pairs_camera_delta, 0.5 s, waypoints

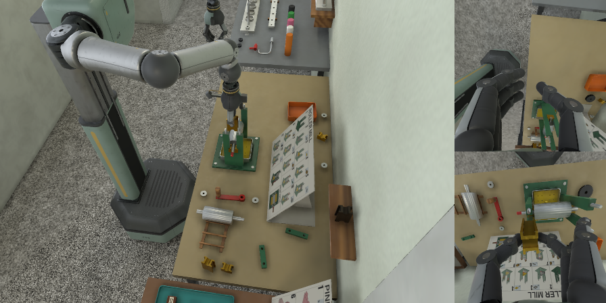R 21 -125 1341, 5 63 78, 16 -77 62, 19, tips 0 -20 144, 23 84 143, 0 17 146, -23 77 145. L -54 -542 1650, 4 63 78, 99 9 -13, 20, tips 0 20 145, 23 -18 147, 0 -18 147, -23 -18 147. Base. Camera 1277, -5 -62 -78

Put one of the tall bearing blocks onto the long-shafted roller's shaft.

R: position x=-1 y=+17 z=+20 rotation rx=+2.5 ry=-0.1 rz=-0.1 grip=-15 thumb thumb_x=+0 thumb_y=+21 thumb_z=-9 index index_x=+0 index_y=+5 index_z=-4 middle middle_x=+0 middle_y=-32 middle_z=-17 ring ring_x=+0 ring_y=+0 ring_z=+0 | L: position x=+0 y=+0 z=+0 grip=+1 thumb thumb_x=+0 thumb_y=+0 thumb_z=+0 index index_x=+0 index_y=+0 index_z=+0 middle middle_x=+0 middle_y=+0 middle_z=+0 ring ring_x=+0 ring_y=+1 ring_z=+0 | base forward=+0 left=+0 turn_left=+0.0
